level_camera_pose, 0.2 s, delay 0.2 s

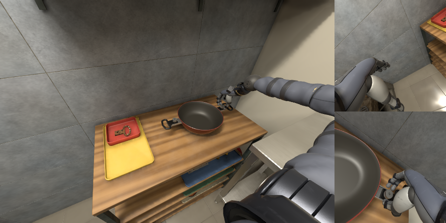R 339 435 595, -1 100 0, -32 0 95, 31, tips 15 24 124, 24 69 125, 6 70 125, -10 41 65, -21 39 59. L -535 271 -19, 1 100 0, 45 0 -89, 96, tips 15 12 123, 21 -106 124, 4 -106 125, -13 -107 122, -28 -104 102. Base. Head -27 39. Camera 528, 0 63 78, 100 0 0
R585609399499600500468500595031t500500500i500500500m500500500r500500500l500500500 L366568245501600500545500411096t500500500i500500500m500500500r500500500l500500500 B500500500 E500500

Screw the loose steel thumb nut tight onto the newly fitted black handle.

R585609398500600499421501561031t499500500i500501500m500499500
